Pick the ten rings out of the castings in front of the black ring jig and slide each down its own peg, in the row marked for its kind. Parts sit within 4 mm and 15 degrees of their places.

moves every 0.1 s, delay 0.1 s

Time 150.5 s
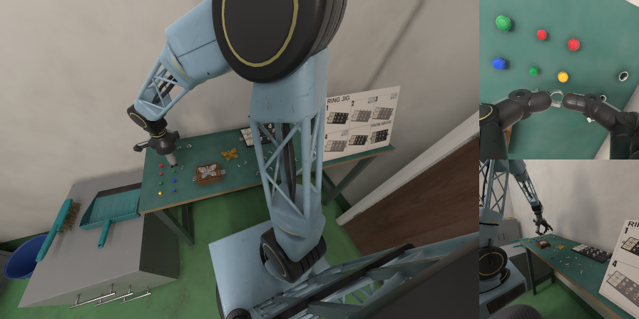C550 R425640373490598516450481584013t500478658i530611668m500514660r470611667e512509308

R552499526499482499500
R552499525499482499500
R552500526500483500500
R553499525500483500500
R554500525500482499500
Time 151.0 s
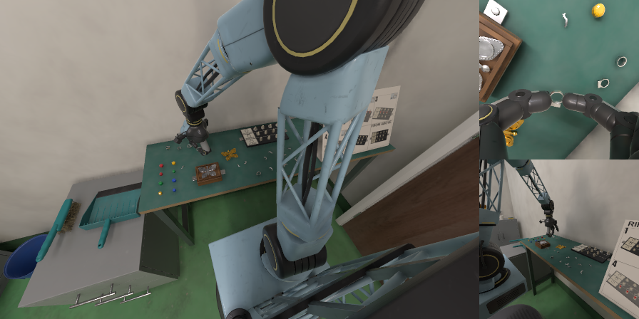C550 R453639386485598512425481563013t500478658i530611668m500514660r470611667e525506305

R554500526500481499500
R555499527500481499500
R556500528500481499500
R557500528500481500500
R558501528500480500500e512504516
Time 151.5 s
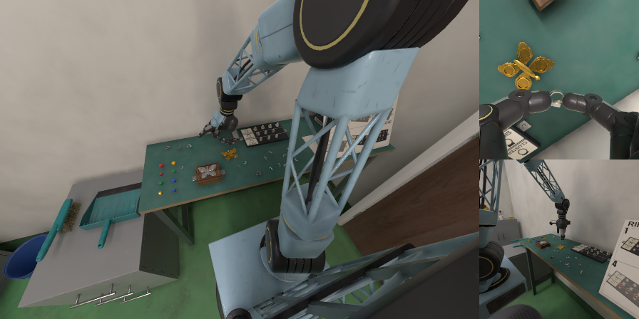C550 R482639399482598507408481534013t500478658i530611668m500514660r470611667e533506308

R558500528500480499500e508505518
R557500527500480499500e506506520
R557500528500481499500e507507523
R557500528500481499500e507509525
R557501528500480499500e507511527
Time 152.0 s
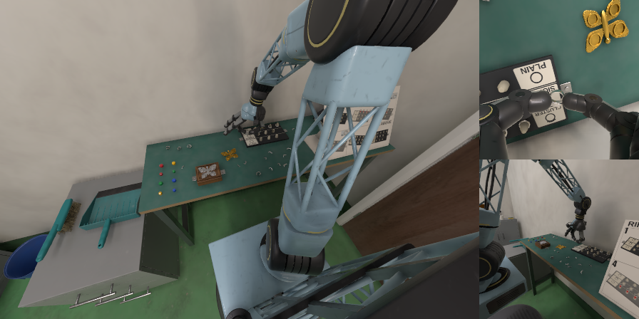C550 R513639414481598499402480498013t500478658i530611668m500514660r470611667e539509318

R558501528500480499500e507512528
R554501526500482499500e507512528
R546500522500485499500e505512524
R535500517500488499500e503510519
R523500512500492499500e501507513
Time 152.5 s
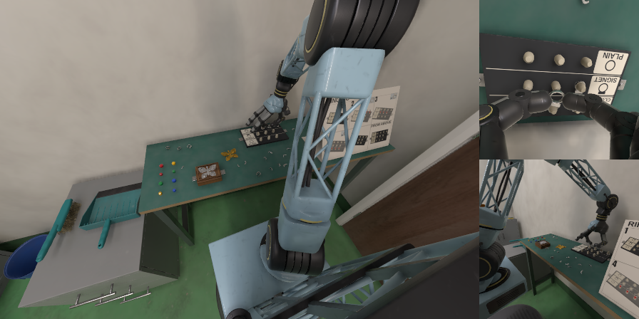C550 R542639427482598493408481465013t500478658i530611668m500514660r470611667e543515332

R513500507501495499500e500504508
R505500503e500501503
hold
hold
R500500500500500500500
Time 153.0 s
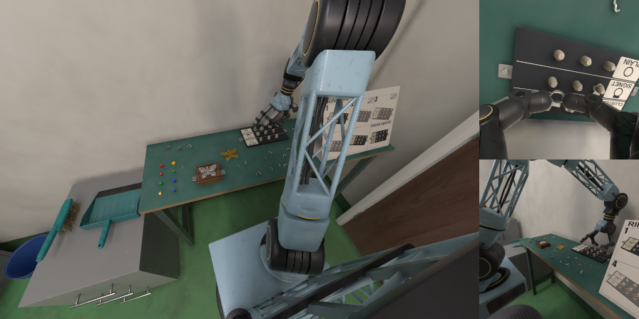C550 R549640430483598492412481457013t500478658i530611668m500514660r470611667e544517336

hold
hold
R500506500
R500512499i500501499m500497499r500501500
R500515499i500502498m500498499r500502499
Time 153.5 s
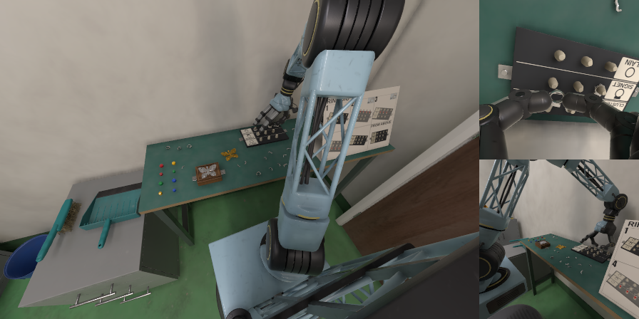C550 R550641430483598492412481457013t500478658i530611668m500514660r470611667e544517336

R500513499t500502500i500504497r500503498
R500512500i500504497r500504497
R500511500i500504497r500504497
R500510500t500501499i500504497r500504497
R500509500
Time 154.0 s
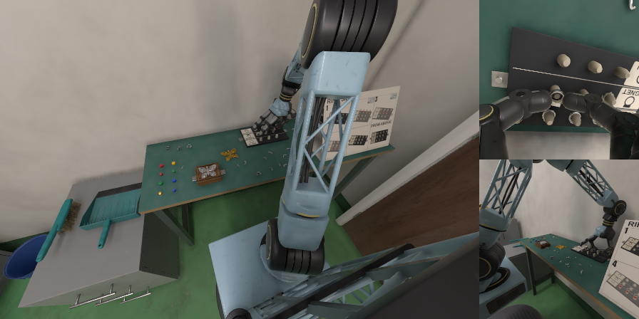C550 R550648430483598491412481457012t500479658i530616664m500514661r470616664e544519339

R500509500r500502498
R500507500i500502499r500502499
R500504500i500502499r500502499
R500502500m500499499
Rt500501500i500499501m500499500
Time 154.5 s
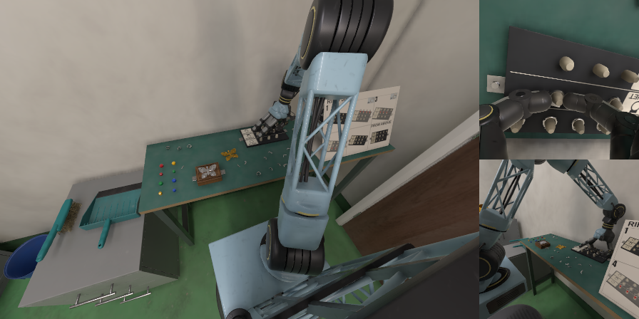C550 R550651430483598492412481457013t500479658i530620661m500515660r470620661e545520341

Rt500499500i500500499m500500501r500498501
Ri500501499m500501500
Rt500498500i500502498
Rt500498500i500503497m500502500
Rt500496500m500504500
Rt500495501i500504497m500507500r500502498
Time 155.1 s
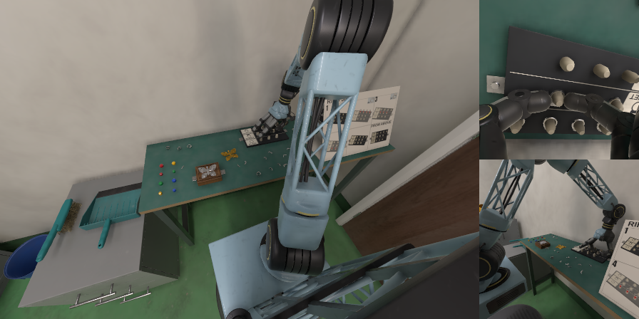C550 R550652430483598492412481457015t500477658i530617664m500516661r470618662e545520341

Rt500495500r500504497
Rm500503499r500505496
Ri500505496r500504497
Ri500505496r500503498
Ri500504496
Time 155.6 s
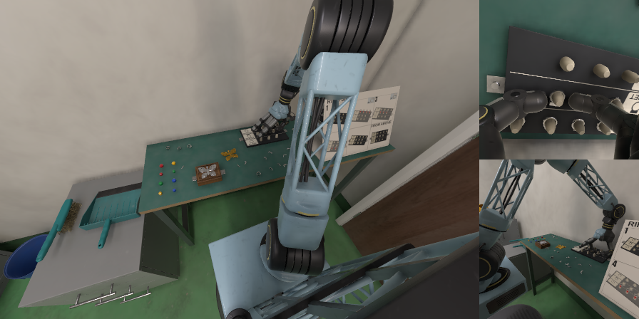C550 R550652430483598492412481457026t500473657i530620661m500522660r470623659e545520341

hold
Rt500500501i500503497
Ri500505496r500501499
R500496500
R500491500t500500501i500503497r500502498
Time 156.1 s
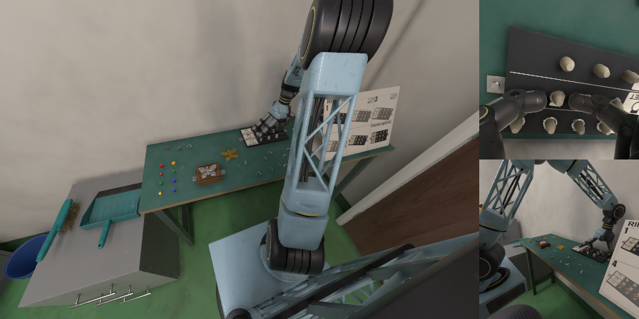C550 R550652430483598492412481457026t500473658i530622659m500522660r470623658e545520341

R500486500t500501500
R499484499t500499500m500502501
R492484498t500501500
R482486496m500502500
R468490493501500500500
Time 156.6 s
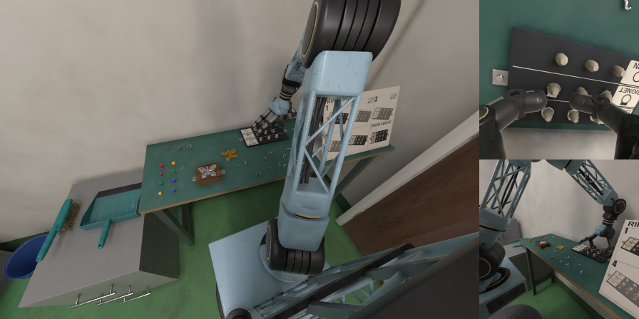C550 R548645430483598492412481457028t500472658i530625657m500523660r470623659e544518337

R458493491
R447494489501500499500
R442497487502500499500
R439498486
R439499486502500500500
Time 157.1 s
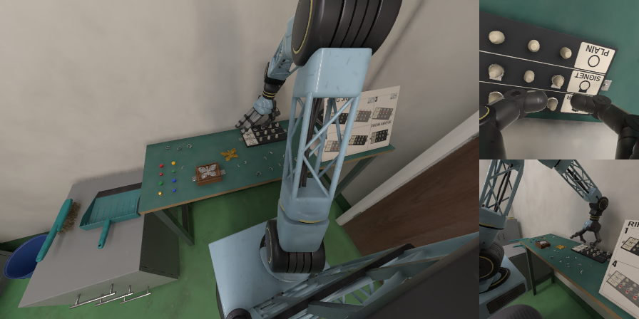C550 R525641425484599494411483457028t500473658i530625657m500524660r470623659e536514330

R439499487e479497489
R438498486502500500500e479498491
R438500487502500499500
R439500487
R438500486501500500500
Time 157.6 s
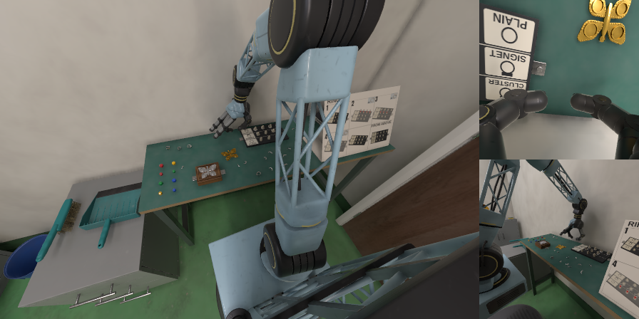C550 R492641419486599497411486456028t500473658i530625657m500524660r470623659e526512325

R439500486502500500500
R439500486502500500500
R439500486502500500500
R439500487502500500500
R439499487502500500500
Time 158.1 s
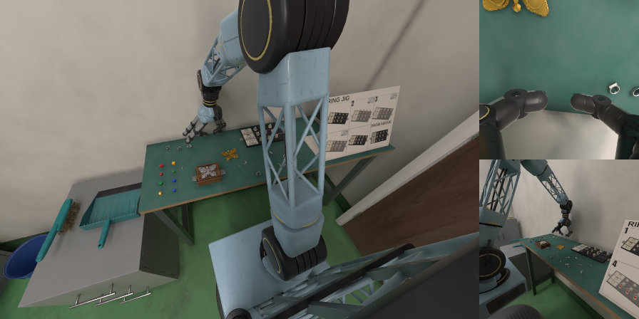C550 R456641411488599500411489456028t500473658i530625657m500524660r470623659e513514324

R438499487502500500500
R439500486502500500500
R439501486502500500500
R440502487502500500500e468511501
R447503488502500500500
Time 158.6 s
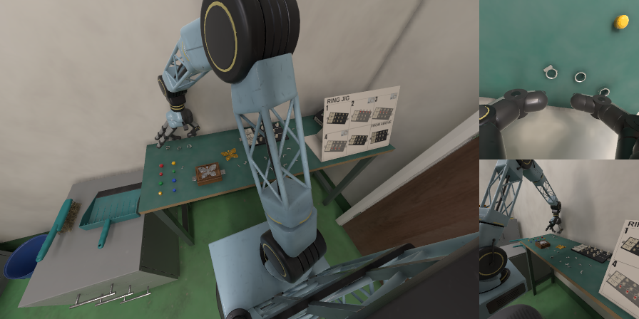C550 R426641405489599503410491457028t500473658i530625657m500524660r470623659e501518326

R457504490502500500500
R470503493
R481502496
R491501498
hold
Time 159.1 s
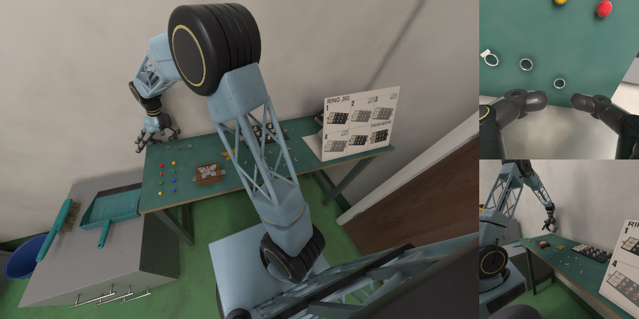C550 R405642401490599505410493457028t500474658i530625657m500524660r470623659e489523327

hold
hold
hold
R500504501500495500500
R500507502500489500500
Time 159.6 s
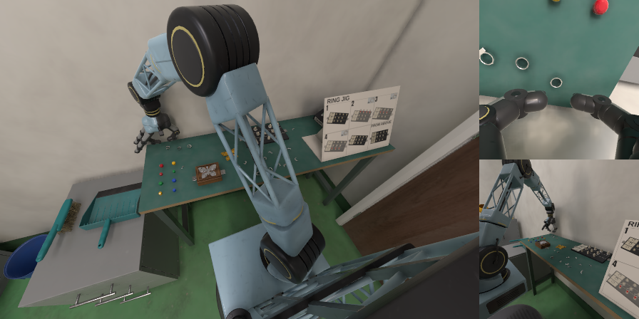C550 R404642401489599505411493456028t500474658i530625657m500524660r470623659e489523328

R499509502500487500500
R499510502500488500500
R499515502500489500500
R499519502500491500500
R500518501500495500500
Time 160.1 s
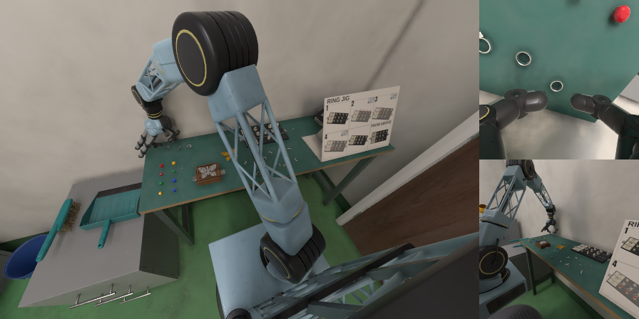C550 R404648402489599503421493439028t500474658i530625657m500524660r470623659e489526332

R500515500500498500500
R500511500
R500506500
hold
hold
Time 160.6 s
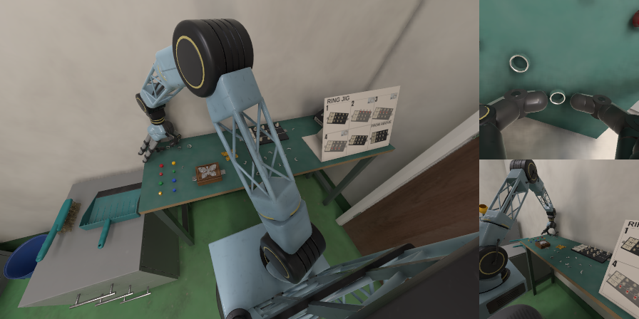C550 R404655402489599503425493435028t500474658i530625657m500524660r470623659e487528335

Rt500502500m500498500r500502498
Rt500505500m500495500
hold
Rt500504500m500495500
Rt500503500m500495500
Rt500503500m500495500
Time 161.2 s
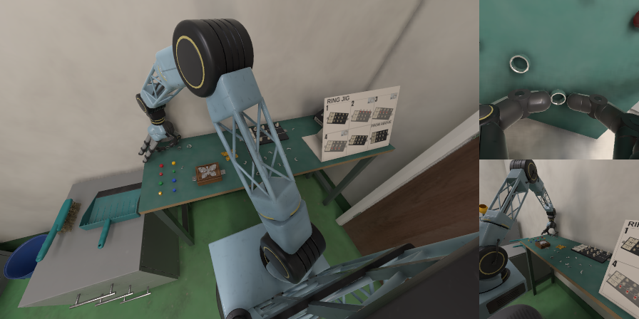C550 R404655402489599503425493435018t500478658i530625657m500520660r470622659e488528335

Rt500503500m500500501
Rt500500499i500498502m500498499r500502498
Ri500493506m500497498r500499501
R500501500t500501499i500493506m500495498r500497502
Rt500502499i500493506m500496499r500497502
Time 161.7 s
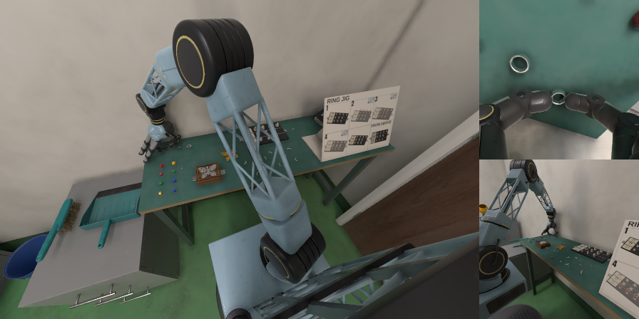C550 R404655402488599503425493435015t500479658i530621660m500517660r470621661e488528335

Ri500494505r500497502
Rr500494504
Ri500499501r500493505
R501497500
R501493500
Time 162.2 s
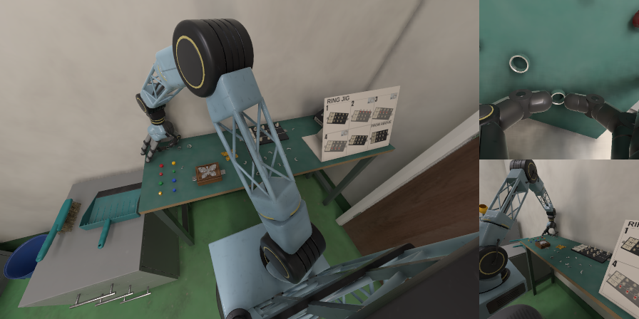C550 R404655402489599503425493435013t500479658i530615665m500516660r470612667e488528335

R500489500i500501499
R501485501t500502499
R508479501
R518475502500499500500
R530478503m500497499
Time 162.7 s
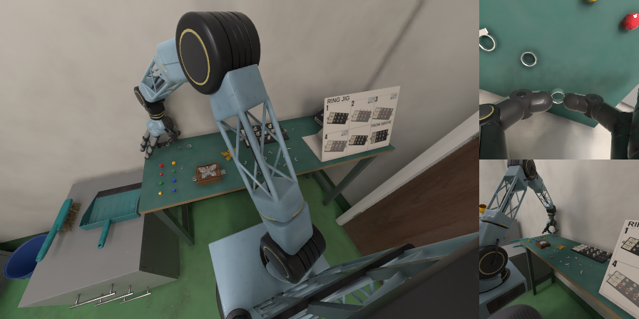C550 R407645402488599503425493434013t500480658i530613667m500516660r470611667e492524332

R540485504
R550490504
R556493505500499500500
R559496506
R560498505
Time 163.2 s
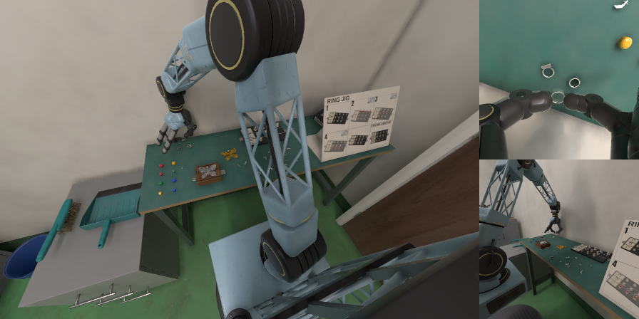C550 R431640404488599503426493433013t500480658i530613667m500515660r470611667e505517327

R559498505
R559498505499499499500e521490486
R559499506
R560500506
R560500506500500500500
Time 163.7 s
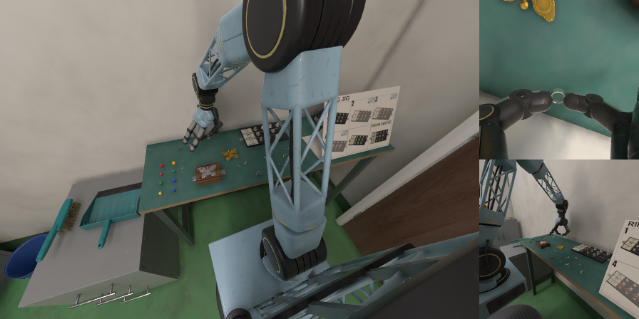C550 R466640407488599503427493432013t500480658i530613667m500515660r470611667e521510318

R559500505
R559499505500499499500
R559499505
R559500505
R559501505
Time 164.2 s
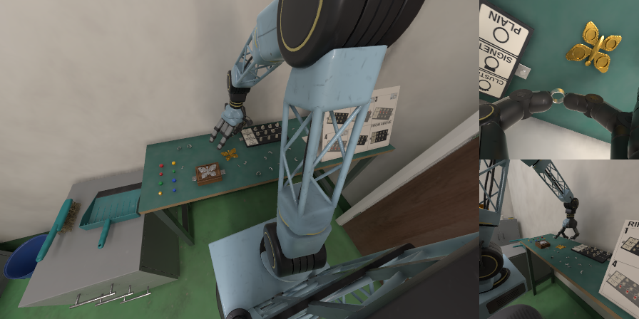C550 R494639409488599503427493432013t500480658i530613667m500515660r470611667e528508314

R559500506499499499500
R558499506
R551500505
R542500503
R529500503
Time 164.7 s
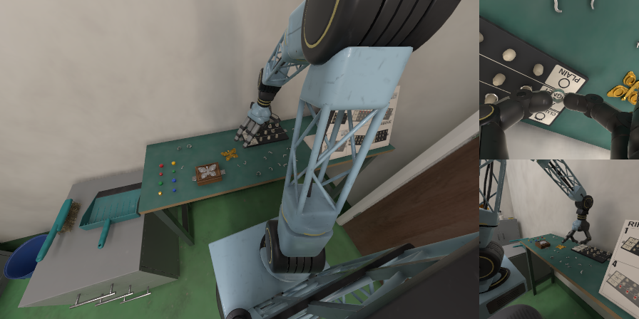C550 R524640411488599502428492431013t500480658i530613667m500515660r470611667e536508313

R519500502500500500500
R508500501
hold
R500500500501500499500
hold
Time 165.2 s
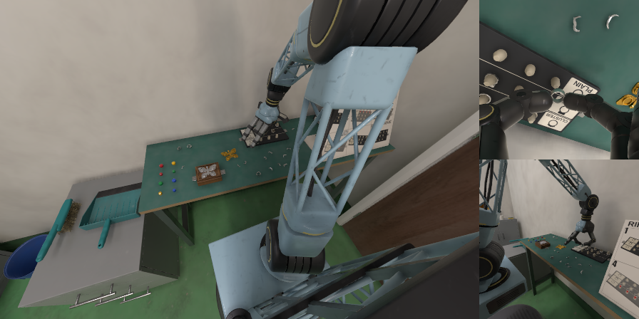C550 R531640412488599502428492431013t500480658i530613667m500515660r470611667e538508314

hold
R499506502
R498511503t500501500i500504497r500501499
R497514503i500505496m500498499r500502498
R498513502i500505496r500504498
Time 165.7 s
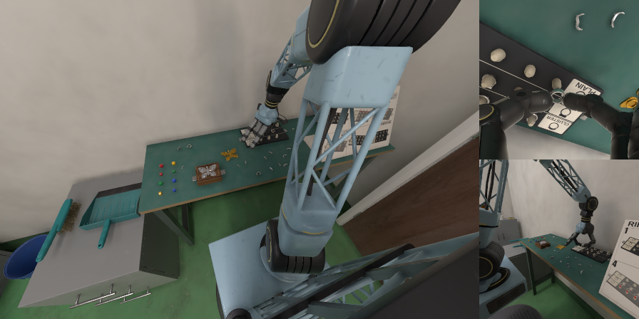C550 R530643413488599503428493431013t500479658i530615665m500515660r470612667e538509316

R499512501i500505496r500504497
R500511500r500503498
R500510500i500504496m500499499r500504496
R500510500
R500509500i500502498r500508493
